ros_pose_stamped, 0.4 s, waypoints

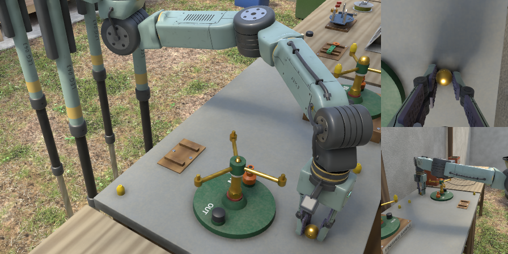R 866 -111 20, 0 0 -100, 100 1 0, 25. Base. Camera 993 -635 612, -53 62 -58, 76 65 0
pose: {position: {x: 0.8662, y: -0.1112, z: 0.0203}, orientation: {x: -0.702, y: -0.712, z: -0.002, w: 0.001}}
gripper: {position: 0.0254}
base: {forward: 0.0000, left: 0.0000, turn_left: 0.000}

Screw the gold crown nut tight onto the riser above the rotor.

pose: {position: {x: 0.8668, y: -0.1133, z: 0.0248}, orientation: {x: -0.702, y: -0.712, z: -0.002, w: 0.000}}
gripper: {position: 0.0000}
base: {forward: 0.0000, left: -0.0001, turn_left: 0.000}
